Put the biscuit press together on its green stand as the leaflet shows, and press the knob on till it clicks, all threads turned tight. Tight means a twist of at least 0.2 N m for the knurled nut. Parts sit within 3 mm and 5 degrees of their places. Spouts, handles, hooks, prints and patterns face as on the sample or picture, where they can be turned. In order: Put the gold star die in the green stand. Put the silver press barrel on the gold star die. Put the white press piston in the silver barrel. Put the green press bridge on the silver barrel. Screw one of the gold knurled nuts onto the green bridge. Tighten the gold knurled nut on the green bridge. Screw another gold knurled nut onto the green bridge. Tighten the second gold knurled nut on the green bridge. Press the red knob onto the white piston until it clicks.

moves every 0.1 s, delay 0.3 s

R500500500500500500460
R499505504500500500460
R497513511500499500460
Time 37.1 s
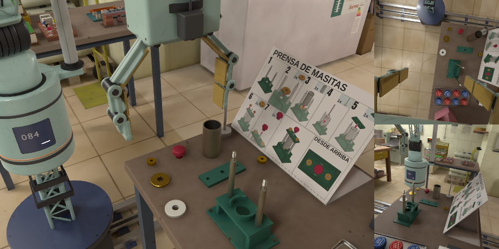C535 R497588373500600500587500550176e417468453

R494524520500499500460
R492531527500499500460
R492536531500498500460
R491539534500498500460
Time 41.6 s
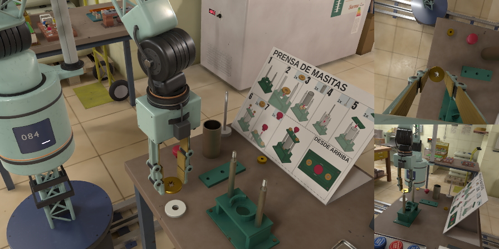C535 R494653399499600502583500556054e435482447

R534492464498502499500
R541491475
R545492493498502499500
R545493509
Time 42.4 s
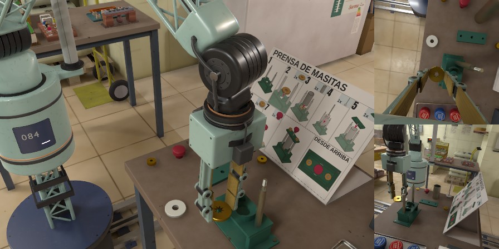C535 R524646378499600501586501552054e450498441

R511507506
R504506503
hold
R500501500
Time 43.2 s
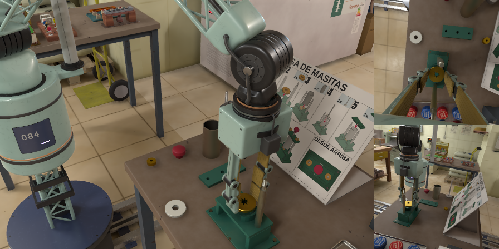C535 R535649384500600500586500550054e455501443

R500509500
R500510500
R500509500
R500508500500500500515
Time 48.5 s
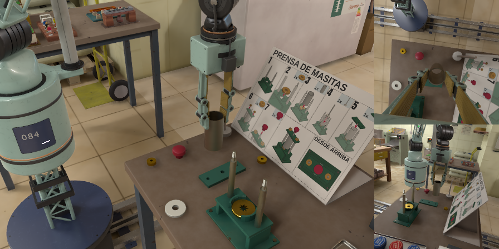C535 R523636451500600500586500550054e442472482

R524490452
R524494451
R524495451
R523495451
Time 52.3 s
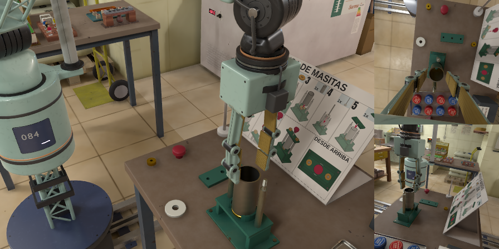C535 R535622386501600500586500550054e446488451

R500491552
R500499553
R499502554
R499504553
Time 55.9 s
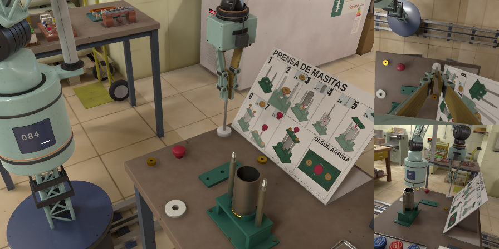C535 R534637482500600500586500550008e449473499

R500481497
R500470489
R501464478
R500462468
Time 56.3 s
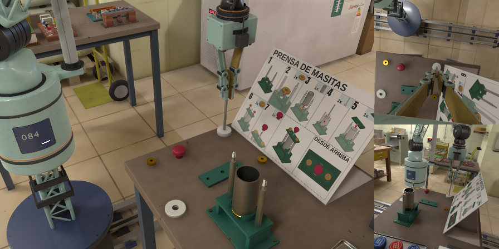C535 R534635481500600500586500550008e446471499

R500465461
R500468456
R501469454
R501472453
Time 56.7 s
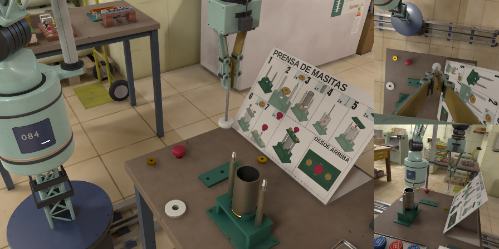C535 R534619471500600501586500550008e439467494

R501474452
R501474452
R501474452
R500474453
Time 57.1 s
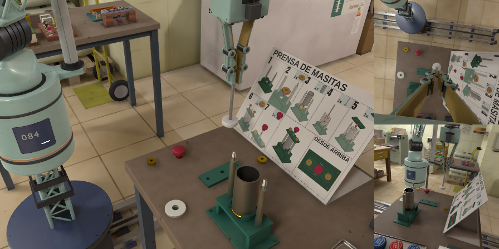C535 R534605448500600501586500550008e436467485

R501474453
R501473453
R501474452
R501475452
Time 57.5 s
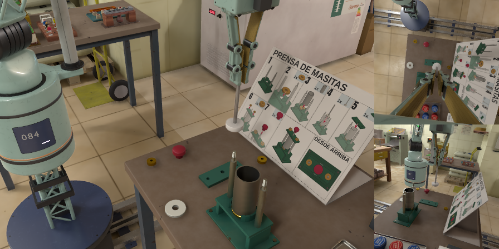C535 R534594430500600501586500550008e435469476

R501477451
R501482450
R501490450
R501504457
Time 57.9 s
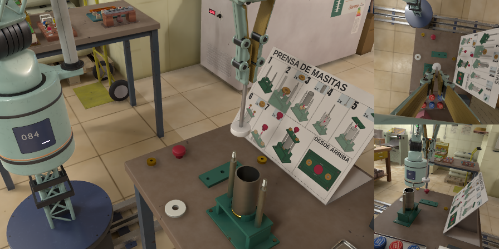C535 R535583409500600501586500550008e436473466

R501518466
R501525480
R501524491
R500517498
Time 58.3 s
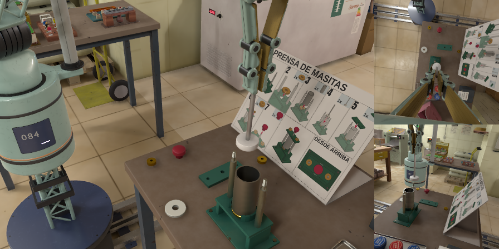C535 R535581388500600502586500550008e440481454

R501511501
hold
hold
R499500500
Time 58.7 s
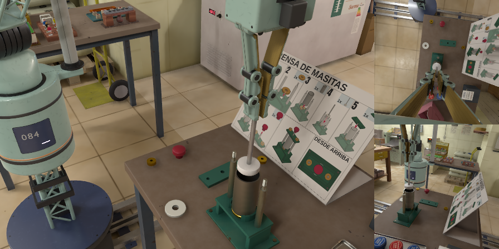C535 R535589384500600500586500550008e441483453

hold
hold
R501501500
R501504501
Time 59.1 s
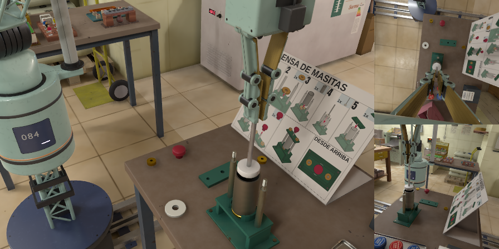C535 R535590385500600500586500550008e441483453

R500507501
R500509500
R500514500
R500521500
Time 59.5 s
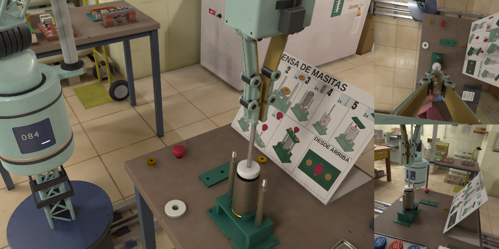C535 R535592385500600500586500550008e442483453

R500529500
R500534500
R500536500
R500533500
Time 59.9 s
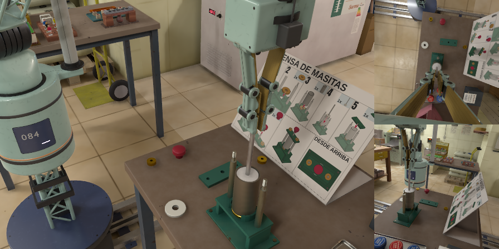C535 R535599385500600500586500550008e443485452

R500526500
R499518500
R499511500
R500507500500500500516
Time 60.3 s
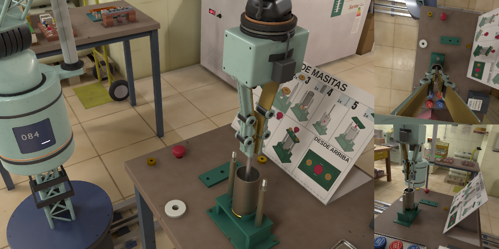C535 R535615385500600500586500550008e446489450

R500503500
hold
hold
hold
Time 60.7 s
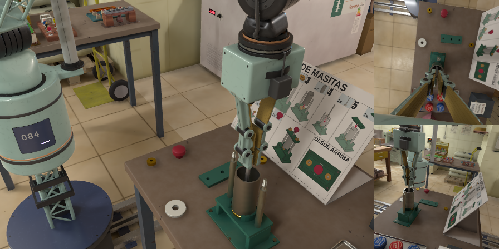C535 R535620385500600500586500550014e447490449

hold
R500489500
R500478501500501500540
R498473507500507500540
R498479514500513500540
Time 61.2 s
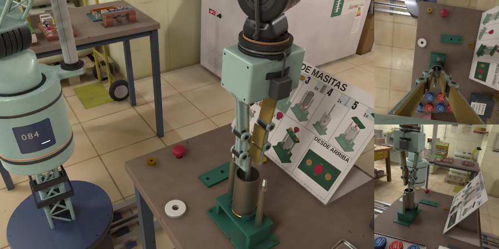C535 R535619385500600500586500550024e447489449

R497492522500517500530
R496507527500518500500
R496516529501518500500
R496518528501518501500
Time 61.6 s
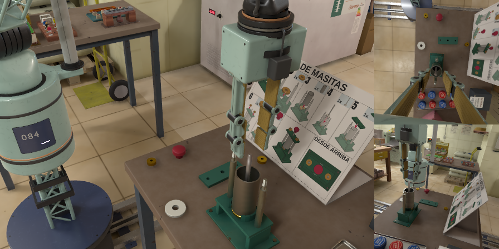C535 R534609389500600500593500538061e443484454

R496519526501518501500
R497520526501518500500
R496520525500518500500
R496521524500518500500
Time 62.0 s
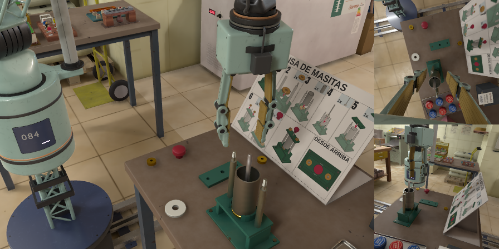C535 R532618402500600500600500507069e443481460

R497523524501518500500
R496523523501518500500
R496524521501518500500
R497525521501518500500
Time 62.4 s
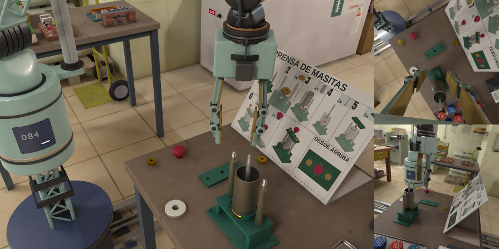C535 R531626412500600499598500482070e444480464

R497526520501518500500
R497526519500518500500
R497527517500518500500
R498529515501518500500
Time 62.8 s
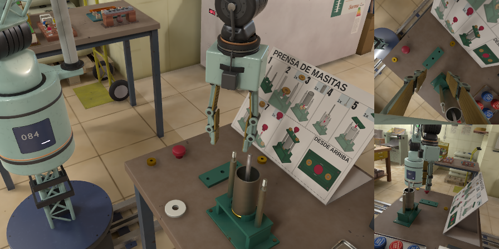C535 R529637422500600500589500455070e447481467

R498531512501518500500
R498530510500518500500
R498529508500517499500
R499527505500515499500
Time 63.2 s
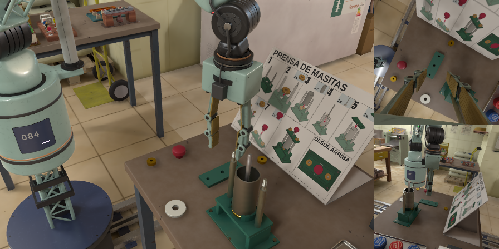C535 R528651429500600500571500429070e453485468

R500520502500509500500
R500513501500503500500
R500506501
hold
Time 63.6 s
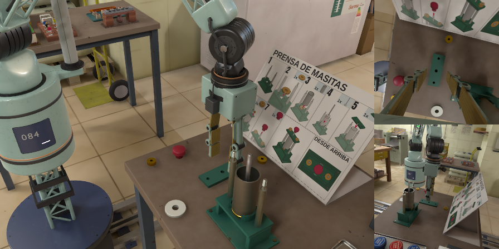C535 R528662432500600500554500416070e458490466

hold
hold
R500505500
R500510500
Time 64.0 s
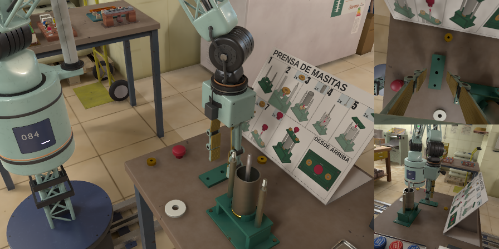C535 R528664432500600500554500416070e458491466

R500512499
R500510499
R500507500
R500506500500500500473
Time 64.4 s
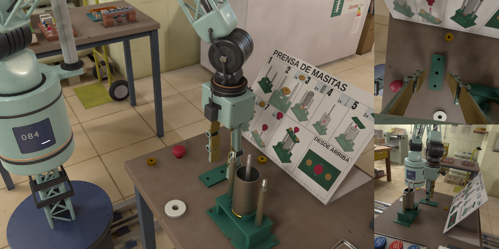C535 R528668432500600500554500416069e460493465

R500504500
R500503500
hold
hold
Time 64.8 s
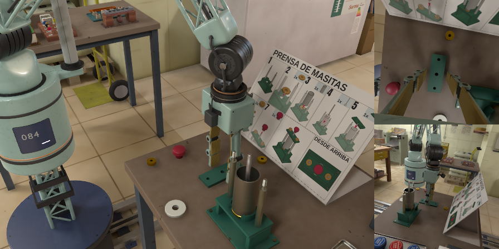C535 R528670432500600500554500416066e461494465

hold
hold
R500500500500500500504
hold
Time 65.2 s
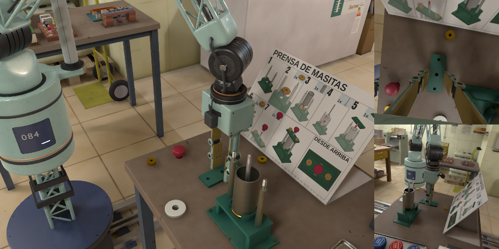C535 R528671432500600500554500416049e461494465

hold
R500491500500498500500
R500481500500495500500
R500469500500489500500
R501463498500484500500
R500460497501482500500
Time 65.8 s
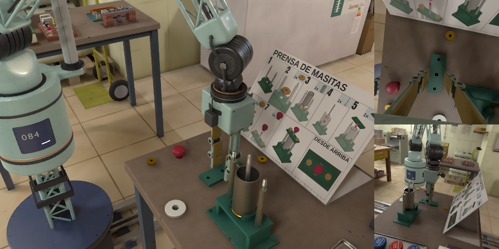C535 R527667432500600500557500418049e459492466

R501460496501482500500
R501461495500482501500
R501460493500482501500
R501462491500482501500
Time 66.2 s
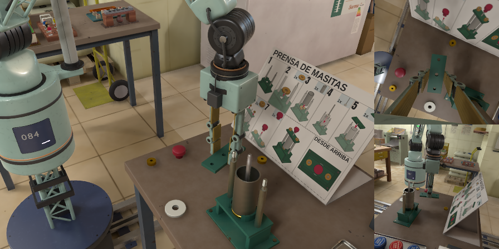C535 R528650431501600500576499435049e451483469

R502462489500482500500
R502463487500483500500
R503463484500483500500
R503465481500482501500
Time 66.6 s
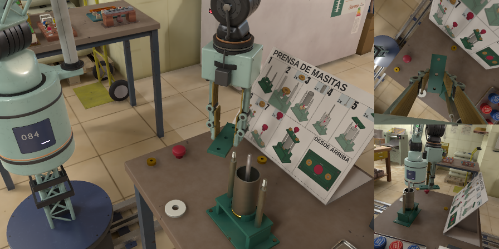C535 R528632427500600500591500460049e444477470

R504468478500482501500
R504471473500482500500
R505474470500482500500
R505478468499482500500
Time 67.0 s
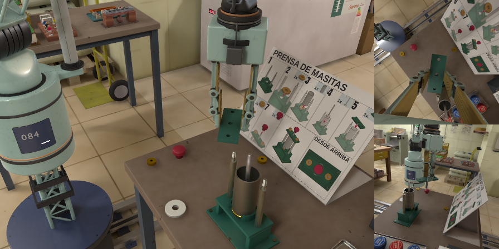C535 R530617419500600500599500486049e440474469

R506482465499482500500
R506485463499482500500
R506489462499482499500
R506495463499482499500
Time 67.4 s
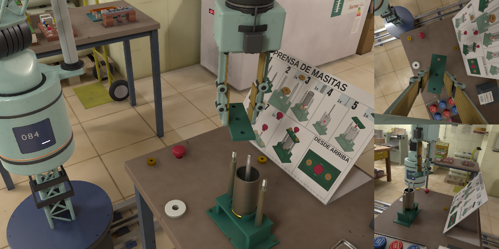C535 R532606405500600501599500515049e440477463

R505502464499484499500
R504511473499486500500
R502517485499489500500
R501515494498494500500
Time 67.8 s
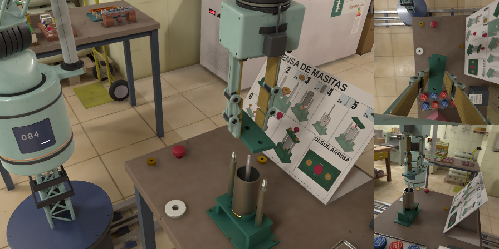C535 R534604389500600501591500541049e443484453

R500510498
R500504500
hold
hold
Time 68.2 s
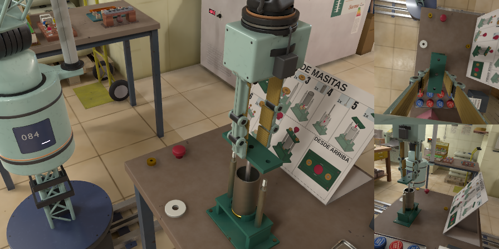C535 R535610384499600500586500550049e445487450

R500502500
R500506500
R500509500
R500510500
R500512500
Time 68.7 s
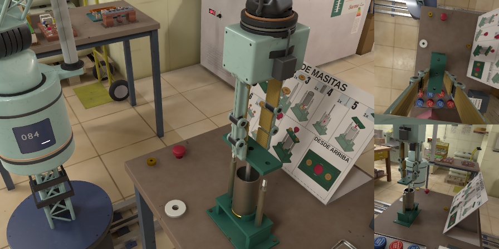C535 R535611384500600500587500550049e445488450

R500514501
R500513501
R500510500
R500510500
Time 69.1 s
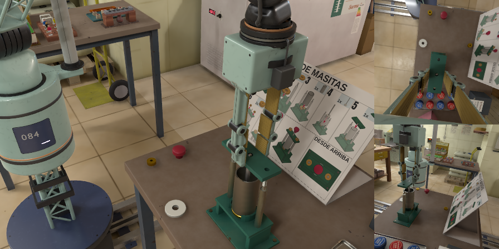C535 R535616384500600500587500550049e446489449

R500511500
R500512500
R500511500
R500509500500500499500
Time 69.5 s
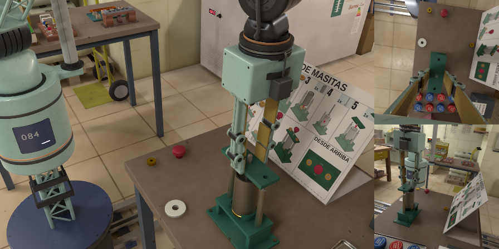C535 R535621384500600500587500550049e448491448

R500506500500500499515
hold
hold
hold
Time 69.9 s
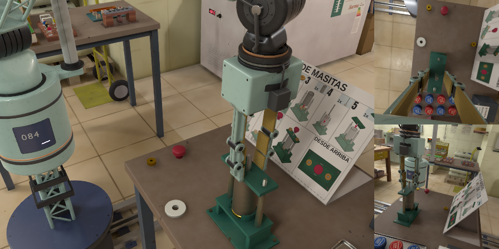C535 R535626384500600500587500550049e448492448

hold
hold
R500489500
R499477500
R497465503500497500500
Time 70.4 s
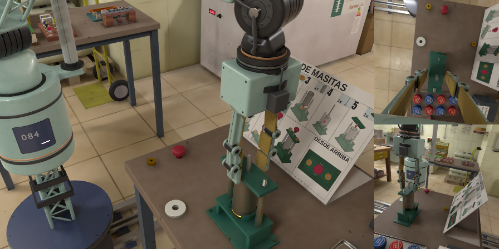C535 R535626384500600500587500550064e448492448

R492463508500493501484
R480480520500488501500
R469501531500484500500
R465516535500482500500
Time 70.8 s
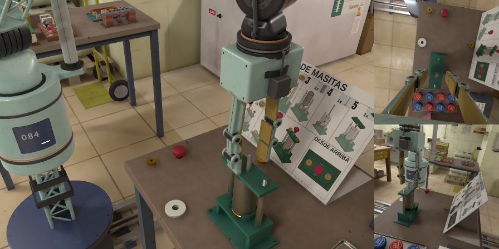C535 R534615385501600500585500553064e444486451

R465521535501482501500
R467525533501482502500
R467527532502482502500
R468526533502482502500
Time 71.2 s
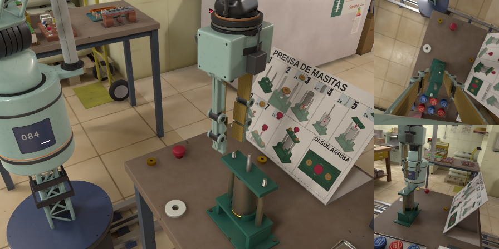C535 R521616398502600498569500572048e434474460

R468527532501482501500
R468527532501482501500
R467527532501482501500
R468527531501483502500
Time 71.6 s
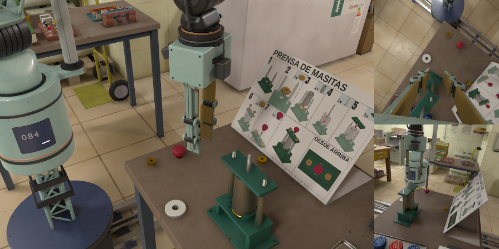C535 R507628413501600499547500588048e429469466

R468527532501483502500
R469529531501482501500
R469530530501482501500
R473529527501484501500
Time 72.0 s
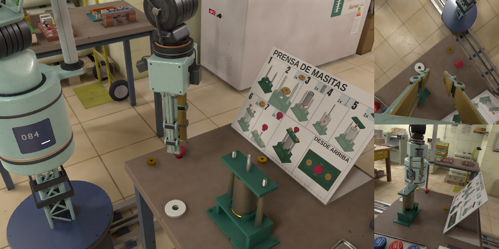C535 R492640427501600499521501598048e427466470

R477529523501486501500
R482526517501488501500
R488523512501490501500
R494517506501494501500
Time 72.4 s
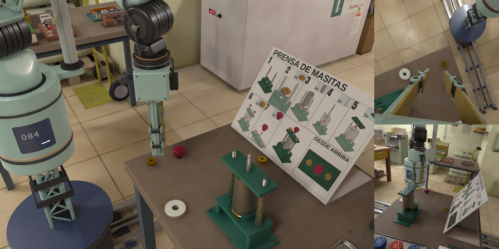C535 R480653439501600499495501600048e429467471

R497511503
R499506501
hold
hold
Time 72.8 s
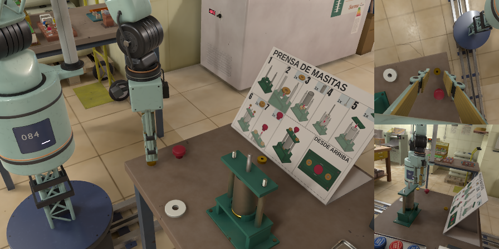C535 R475662444500600499482501598048e434470469

hold
R500505500
R500510500
R500512500
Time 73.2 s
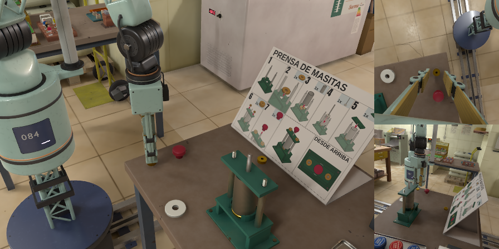C535 R475663444500600500483500598049e434471469

R499510500
R500508500
R500506500500500500471
R500503500
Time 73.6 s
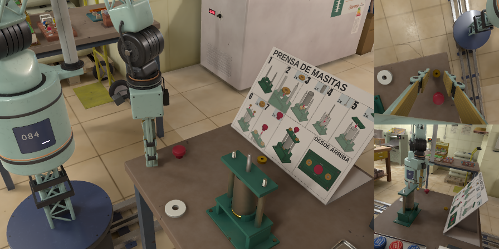C535 R475668444500600500483500598048e437474467

R500502500
hold
R500501500
hold
